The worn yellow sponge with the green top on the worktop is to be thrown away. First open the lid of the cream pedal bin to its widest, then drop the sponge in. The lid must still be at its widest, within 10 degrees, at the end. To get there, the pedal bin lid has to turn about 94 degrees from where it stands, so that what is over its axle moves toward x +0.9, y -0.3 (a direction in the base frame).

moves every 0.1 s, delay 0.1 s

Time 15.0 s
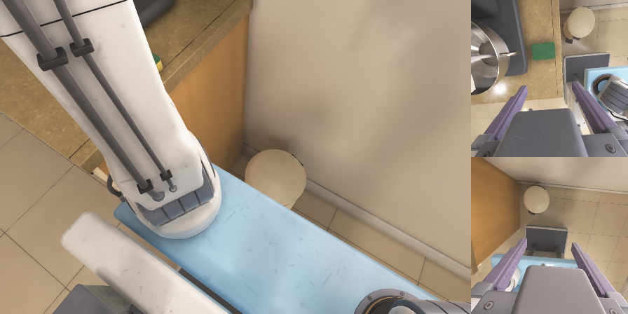C563 R559546321500600500584500446080e557499250 L444543348500600500584500446080e477498286

hold
R505500497 L505505499
R513500491 L513514497499501501500
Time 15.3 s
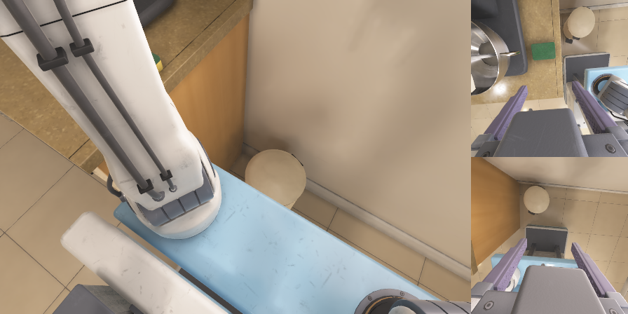C563 R559546321500600500584500446080e557499249 L444543348500600500584500446080e477498286

R523500485 L524526495498502501500
R529500481 L533537493498503502500
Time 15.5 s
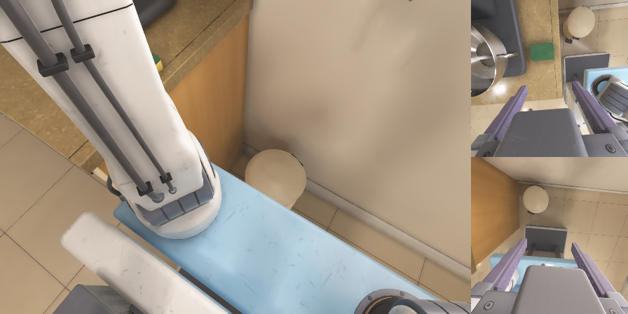C563 R563546319500600500584500446080e557499247 L447546348499600499584500445080e479498284

R528500481 L539546492497503503500
R524500484 L542551491497504503500
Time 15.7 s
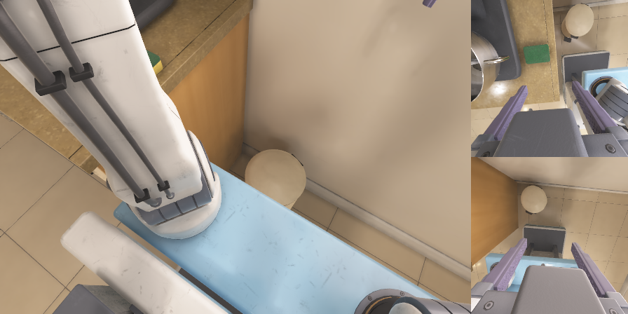C563 R567547316500600500584500446080e558499246 L452552347498600498583500444080e479498282

R516500489 L542554491496505503500
L541555491496505504500
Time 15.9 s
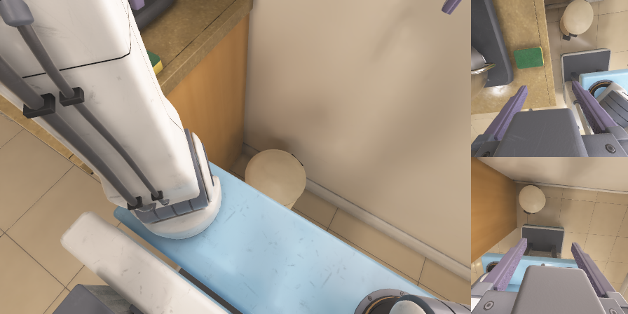C563 R571547314500600500584500446080e558498243 L459560346496600496582501442080e480498278

L540557491496505504500
L539557491496505504500
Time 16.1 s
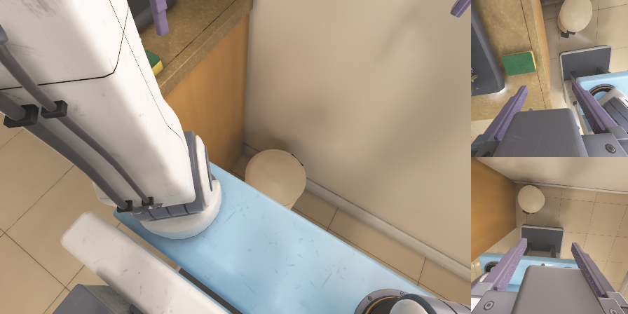C563 R572547313500600500584500446080e558498243 L465570344493600493580501440080e480498276

L538558491495505504500
L537559492495506504500
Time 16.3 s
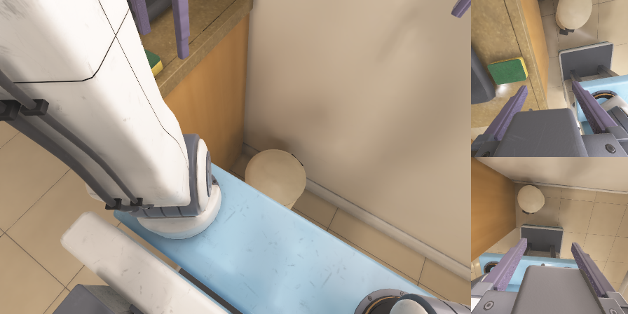C563 R572547313500600500584500446080e558498242 L472579343490599491578502438080e479498277

L535560493495506504500
L534561493495506504500
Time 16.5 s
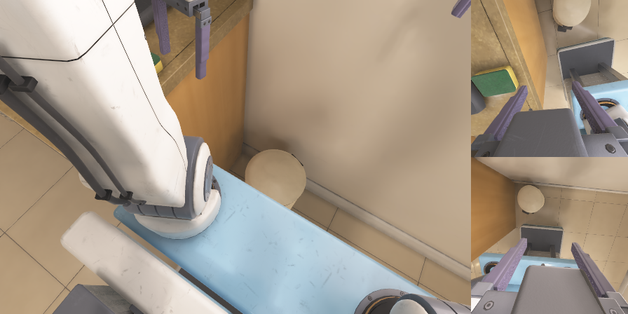C563 R572547313500600500584500446080e558498242 L478589342487598488576502435080e478498281

L533561493495506504500
L531562493495506504500
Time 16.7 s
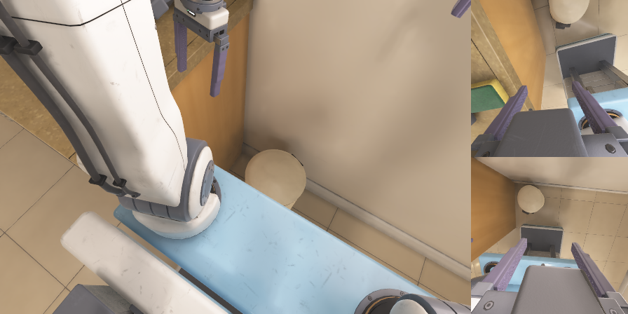C563 R572547313500600500584500446080e558498242 L484600341484598486573502432080e479498287

L530563494495506504500
L529564494495506503500
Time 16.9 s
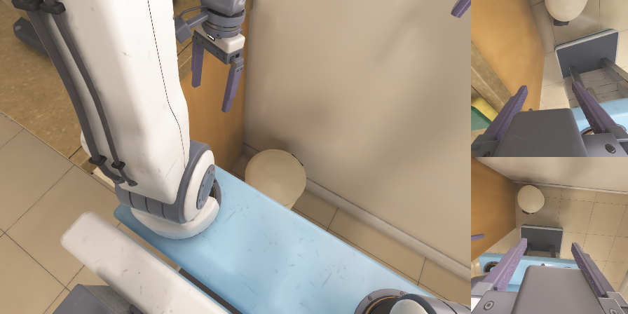C563 R572547313500600500584500446080e558498242 L489610339481597483571502430080e482499296

L528564495496505503500
L526564495496505503500
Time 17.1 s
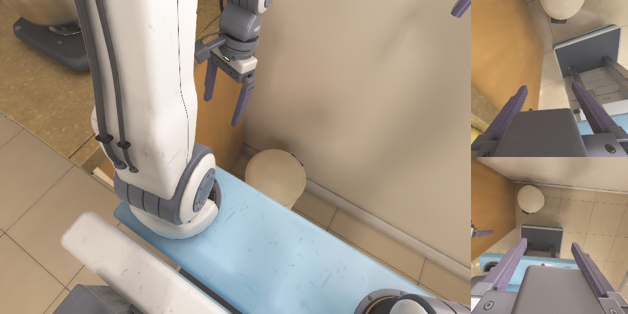C563 R572547313500600500584500446080e558498242 L494621339478596481568502427080e488501306

L525565496496505504500
L524565496496505504500
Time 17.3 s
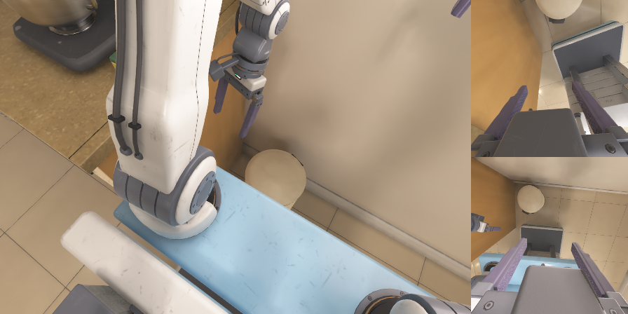C563 R572547313500600500584500446080e558498242 L498631338475595479566501425080e495506316

L523566497496505503500
L521566497497505503500
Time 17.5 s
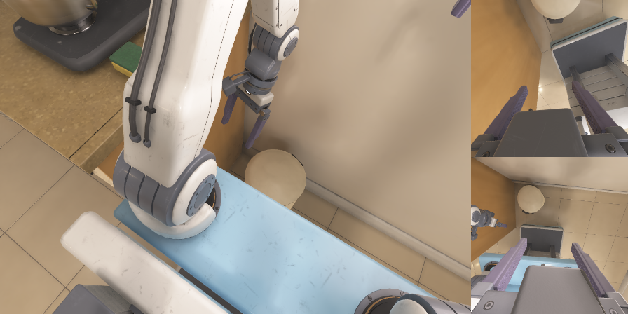C563 R572547313500600500584500446080e558498242 L502642337472593478564501423080e503513325

L520567497497504502500
L519568498498503502500
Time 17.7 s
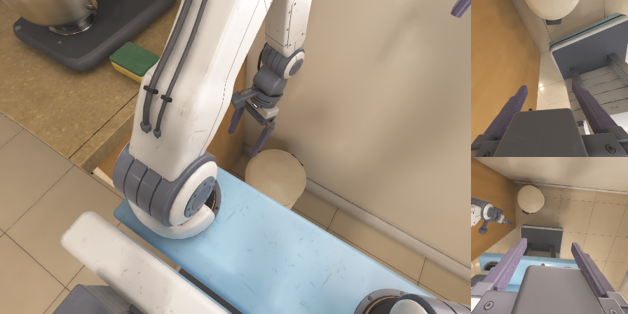C563 R572547313500600500584500446080e558498242 L506656337469592476561501421080e515527336

L519568498498502501500
L518568499
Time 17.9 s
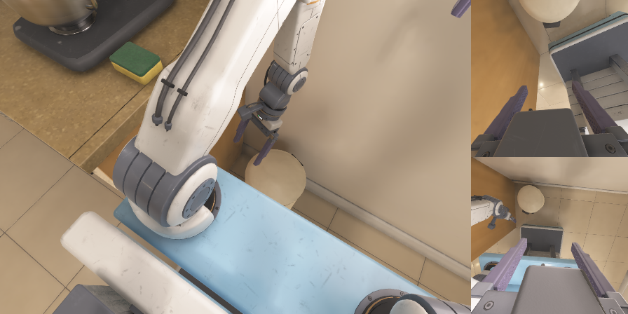C563 R572547313500600500584500446080e558498242 L509665337468591476561500420080e518532338

L517568499
L516569500
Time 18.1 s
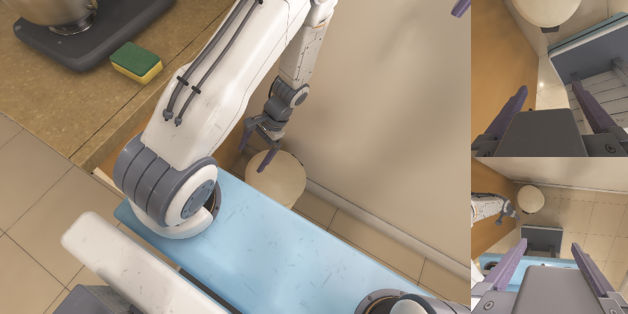C563 R572547313500600500584500446080e558498242 L512679336467591475560500420080e526548343

L515569501
L515569501
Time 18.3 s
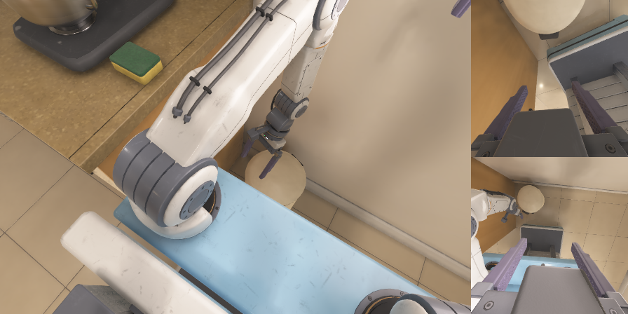C563 R572547313500600500584500446080e558498242 L514688336467591475560500420080e528554345

L513569501
L512569501
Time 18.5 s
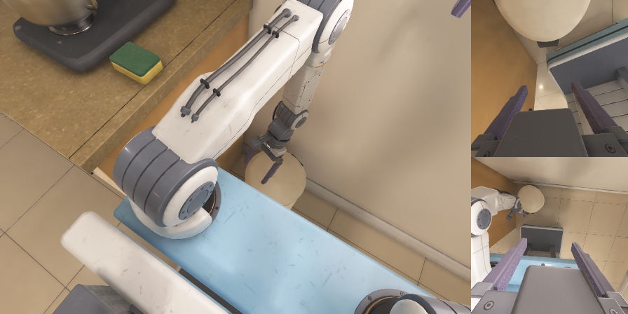C563 R572547313500600500584500446080e558498242 L517699337467591475560500420080e531565346

L511565502
L509559502
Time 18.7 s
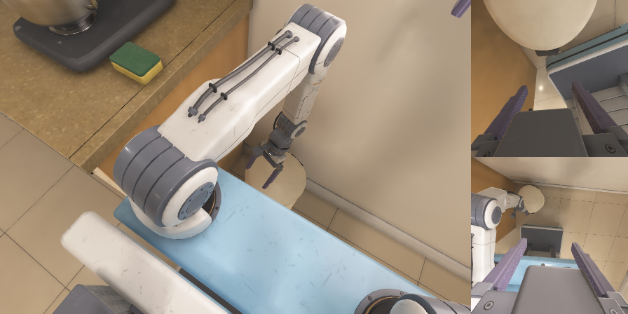C563 R572547313500600500584500446080e558498242 L519711337467591475560500420080e533577346

L507547502
L505536501
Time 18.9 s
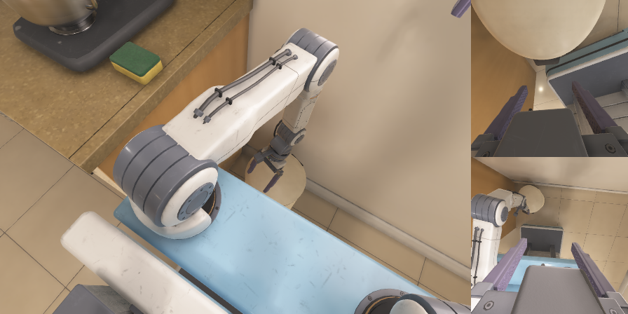C563 R572547313500600500584500446080e558498242 L520722337467591475560500420080e534592345

L504523501
hold
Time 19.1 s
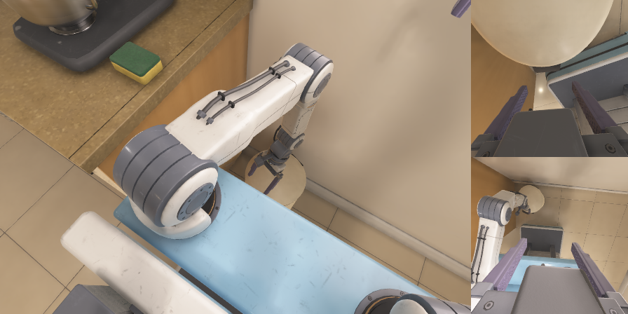C563 R572547313500600500584500446080e558498242 L521726337467591475560500420080e534595344

hold
hold
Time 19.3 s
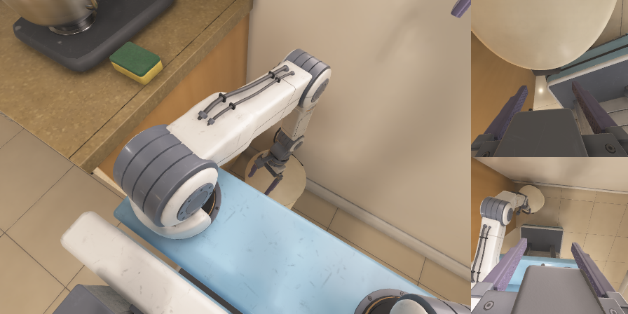C563 R572547313500600500584500446080e558498242 L521728337467591475560500420080e533598344

L500500500
hold
L499502499
L494511497
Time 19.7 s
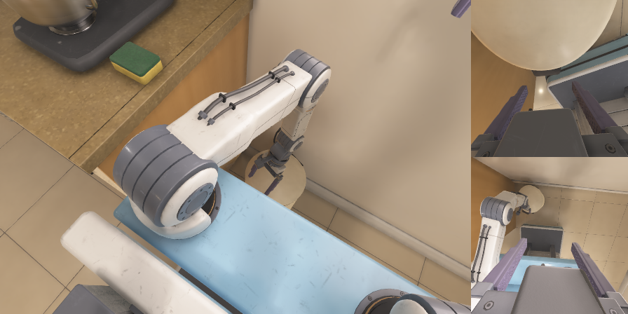C563 R572547313500600500584500446080e558498242 L521728337467591475560500420080e533598344

L488523494
L482534491
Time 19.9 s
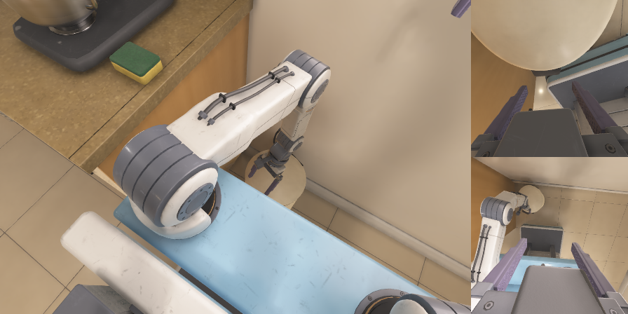C563 R572547313500600500584500446080e558498242 L521729337468591475560500420080e533599344

L480539490
L482538490
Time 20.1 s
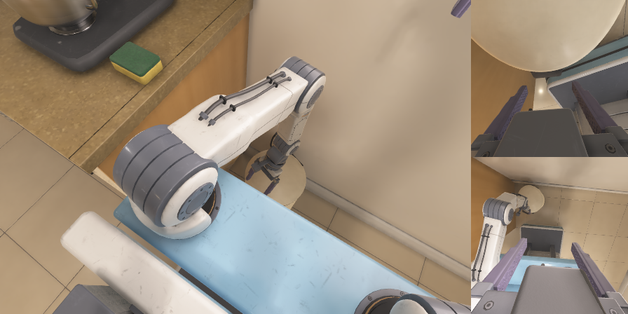C563 R572547313500600500584500446080e558498242 L518734336467591475560500420080e532604343

L485534491
L488531492
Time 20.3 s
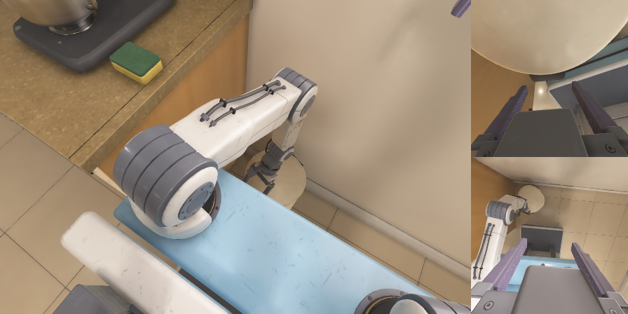C563 R572547313500600500584500446080e558498242 L515741334467591475560500420080e529610342

L490528493
L491525493
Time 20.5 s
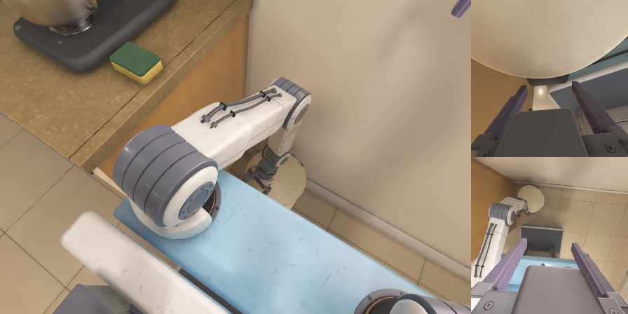C563 R572547313500600500584500446080e558498242 L513747332467591475560500420080e526618340

L492521494
hold
